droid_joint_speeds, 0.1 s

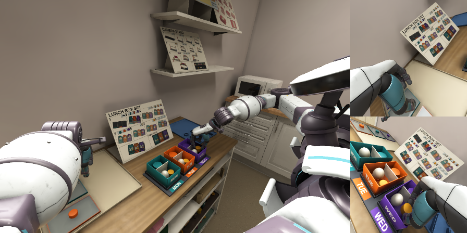R joints 123 63 -106 134 52 -60 56, 594 -172 70, 0 -6 -100, 91 42 -3, 16, tips 22 33 153, 23 84 155, 9 54 84. L joints 135 72 -109 102 90 -49 7, 755 410 155, 0 0 -100, -92 39 0, 43, tips 22 -26 153, 34 -90 155, 9 -90 154. Torso joints 422. Base. Camera 178 552 628, 60 -69 -41, -73 -68 7

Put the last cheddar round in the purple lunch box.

[0.01, 0.00, 0.01, 0.00, 0.02, -0.01, 0.00, 0.86, -0.007, -0.012, 0.001, 0.000, 0.000, 0.000, 0.000, 0.000, 0.000, 0.00, 0.00, 0.00, 0.00, 0.00, 0.00, 0.00, 0.63, 0.000, 0.000, 0.000, 0.000, 0.000, 0.000, 0.000, 0.000, 0.000, 0.000, 0.000, 0.000, 0.00]
